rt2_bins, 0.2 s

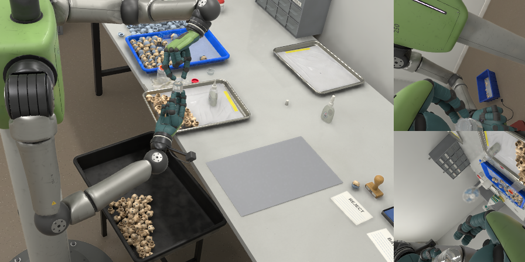R 456 -9 299, 14 52 84, 48 71 -52, 52, tips 15 13 124, 24 80 126, 6 80 125, -10 40 66, -21 39 60. L 461 23 350, 0 -50 -87, 98 16 -9, 20, tips 15 -28 124, 24 -62 125, 6 -64 125, -10 -43 56, -22 -42 50. Camera 161 -1213 1233, 22 72 -65, 97 -22 8

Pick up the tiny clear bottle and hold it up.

0 129 133 137 127 129 128 116 128 128 128 128 128 128 128 128 128 128 128 128 128 128 128 128 128 128 128 128 128 242 128 128 128 128 129 128 128 128 128 128 128 128 128 128 128
